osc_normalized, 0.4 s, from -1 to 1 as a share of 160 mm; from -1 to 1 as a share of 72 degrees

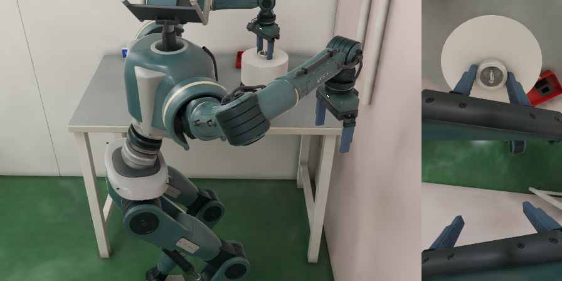R 331 -374 316, 0 0 -100, 0 100 0, 110. L 475 390 164, 0 0 -100, -24 97 0, 53. Base. Camera -213 -1224 977, 23 79 -57, 96 -29 -2

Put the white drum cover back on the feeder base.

[0.000, 0.000, 0.000, 0.000, 0.000, 0.000, -1.00, 0.001, -0.005, -0.059, 0.000, 0.000, 0.000, 0.22, 0.000, 0.000, 0.000]
